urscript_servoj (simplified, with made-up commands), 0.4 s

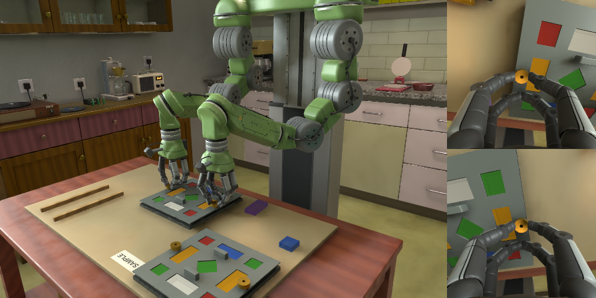R joints -8 -36 96 41 44 -125 151, 450 -144 47, 0 0 -100, -15 -99 0, 16, tips 18 -16 145, 18 16 146, -18 5 141, -18 -5 141. L joints -22 -10 51 76 68 -157 -171, 450 45 47, 0 0 -100, 15 -99 0, 16, tips 19 16 146, 18 -16 146, -18 -5 141, -18 5 141. Torso joints 655. Base. Camera 1101 660 480, -71 -64 -30, -66 75 -3
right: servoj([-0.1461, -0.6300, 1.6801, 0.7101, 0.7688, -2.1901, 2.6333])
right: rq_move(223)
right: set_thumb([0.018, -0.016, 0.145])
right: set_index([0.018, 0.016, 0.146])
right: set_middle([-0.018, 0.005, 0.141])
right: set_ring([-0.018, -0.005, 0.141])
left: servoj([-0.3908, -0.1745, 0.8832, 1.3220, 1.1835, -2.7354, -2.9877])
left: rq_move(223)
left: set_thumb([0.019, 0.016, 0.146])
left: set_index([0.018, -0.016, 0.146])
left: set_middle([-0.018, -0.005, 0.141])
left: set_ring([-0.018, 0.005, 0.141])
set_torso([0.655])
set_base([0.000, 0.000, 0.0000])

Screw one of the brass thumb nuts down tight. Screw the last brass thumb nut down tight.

right: servoj([-0.1488, -0.6334, 1.6834, 0.7194, 0.7744, -2.2007, 2.6428])
right: rq_move(254)
right: set_thumb([0.018, 0.009, 0.133])
right: set_index([0.017, -0.020, 0.125])
right: set_middle([-0.018, -0.020, 0.126])
right: set_ring([-0.018, 0.019, 0.126])
left: servoj([-0.3909, -0.1787, 0.8878, 1.3254, 1.1840, -2.7377, -2.9855])
left: rq_move(254)
left: set_thumb([0.019, -0.009, 0.133])
left: set_index([0.017, 0.019, 0.126])
left: set_middle([-0.018, 0.019, 0.126])
left: set_ring([-0.018, -0.019, 0.126])
